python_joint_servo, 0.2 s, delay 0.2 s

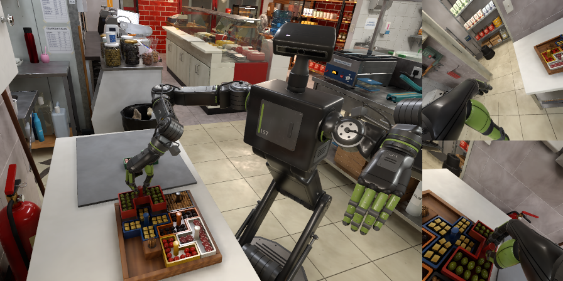R joints 81 52 -87 115 44 -82 88, 519 -222 99, 7 4 -100, 93 -35 5, 6, tips 15 35 124, 23 57 125, 6 55 125, -11 43 56, -22 41 51. L joints 32 85 12 128 90 -98 37, 344 362 305, 0 0 -100, -100 0 0, 96, tips 15 12 123, 21 -106 124, 4 -106 125, -13 -107 122, -28 -104 102. Torso joints 393. Base. Camera 909 440 684, -65 -60 -46, -70 71 7
right.servo_j([1.406, 0.912, -1.510, 1.999, 0.760, -1.423, 1.530])
right.gripper.move(0.006)
right.move_thumb(0.015, 0.035, 0.124)
right.move_index(0.023, 0.057, 0.125)
right.move_middle(0.006, 0.055, 0.125)
right.move_ring(-0.011, 0.043, 0.056)
right.move_little(-0.022, 0.041, 0.051)
left.servo_j([0.550, 1.482, 0.210, 2.230, 1.572, -1.714, 0.647])
left.gripper.move(0.096)
left.move_thumb(0.015, 0.012, 0.123)
left.move_index(0.021, -0.106, 0.124)
left.move_middle(0.004, -0.106, 0.125)
left.move_ring(-0.013, -0.107, 0.122)
left.move_little(-0.028, -0.104, 0.102)
torso.move(0.393)
base.move(0.000, 0.000, 0.000)

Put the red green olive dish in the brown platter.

right.servo_j([1.400, 0.894, -1.510, 1.986, 0.753, -1.435, 1.546])
right.gripper.move(0.000)
right.move_thumb(0.014, 0.046, 0.120)
right.move_index(0.022, 0.052, 0.124)
right.move_middle(0.006, 0.049, 0.122)
right.move_ring(-0.010, 0.043, 0.056)
right.move_little(-0.021, 0.041, 0.052)
left.servo_j([0.550, 1.480, 0.212, 2.231, 1.571, -1.717, 0.647])
